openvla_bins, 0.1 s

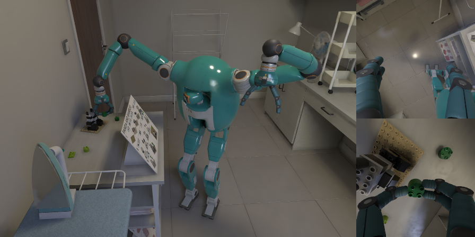R -486 -24 1622, 1 87 49, 90 -22 38, 24, tips 0 -22 128, 12 19 131, -12 19 131. L 345 -53 1031, -9 95 31, -89 -22 40, 126, tips 0 75 145, 12 -74 147, -12 -74 147. Base. Camera 1618, -1 -87 -49

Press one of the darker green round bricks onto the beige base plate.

124 117 139 128 141 135 19 128 128 128 128 128 128 128 128 128 128 128 128 128 128 128 255 128 128 128 128 128 128 128 128 128 128 128 128
